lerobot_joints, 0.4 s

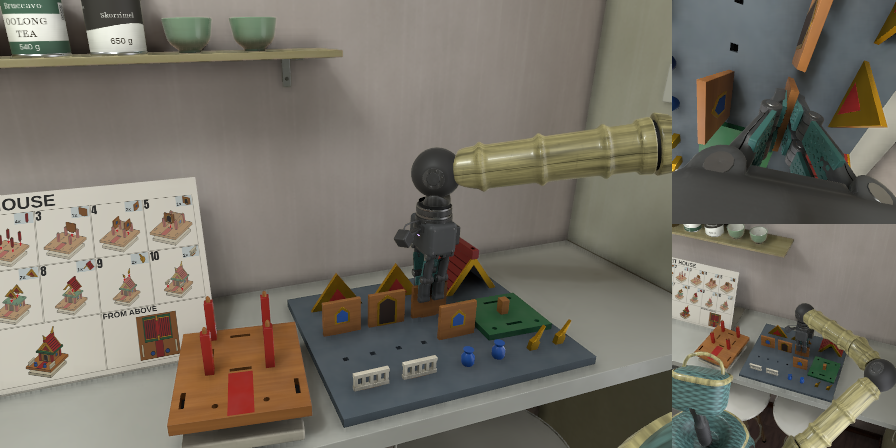R joints 120 32 64 98 -66 -78 -36, 755 -88 72, 0 1 -100, 100 6 0, 7. Torso joints 534. Camera -17 289 535, 90 -23 -36, -25 -97 -2
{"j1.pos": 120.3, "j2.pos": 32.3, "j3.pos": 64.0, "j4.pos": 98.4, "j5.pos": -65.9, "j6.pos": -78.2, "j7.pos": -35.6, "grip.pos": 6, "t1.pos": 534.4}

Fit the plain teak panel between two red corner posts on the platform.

{"j1.pos": 123.5, "j2.pos": 31.2, "j3.pos": 66.3, "j4.pos": 95.8, "j5.pos": -62.3, "j6.pos": -83.0, "j7.pos": -36.2, "grip.pos": 0, "t1.pos": 534.7}
